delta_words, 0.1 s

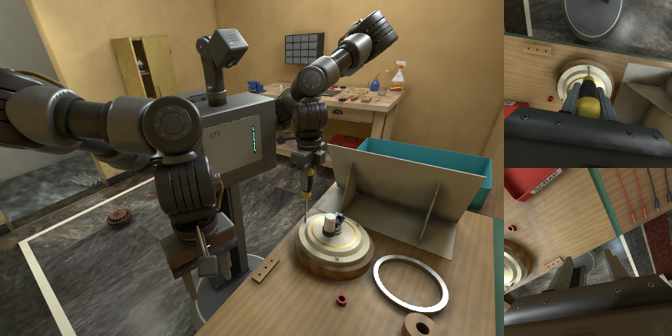R -105 386 288, 0 100 0, -83 0 -56, 56. L 138 403 618, 0 100 0, 69 0 72, 29. Base. Camera 634, -3 48 88, 100 7 0

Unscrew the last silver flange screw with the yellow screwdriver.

R right 0 L right 1 down 4 away 1 ccw 22 close 29 B500500500
